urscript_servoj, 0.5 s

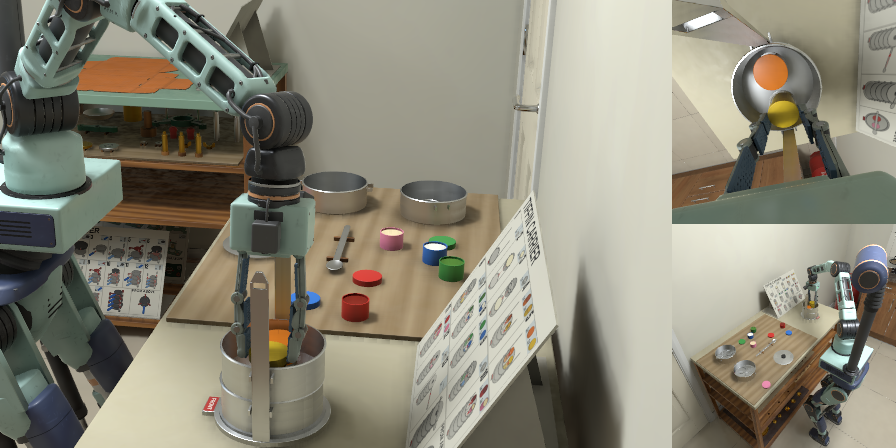R joints 48 46 18 74 -23 59 -115, 507 -402 977, -1 -13 -99, 100 1 -1, 50. Torso joints 388. Base. Camera 748 -1457 1552, -14 92 -36, 99 16 2
servoj([0.8352, 0.8077, 0.3120, 1.2842, -0.3936, 1.0385, -2.0121])
rq_move(163)
set_torso([0.388])
set_base([0.000, 0.000, 0.0000])

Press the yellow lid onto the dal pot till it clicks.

servoj([0.8319, 0.8404, 0.3013, 1.3089, -0.4087, 0.9774, -2.0027])
rq_move(180)
set_base([0.000, 0.000, -0.0003])
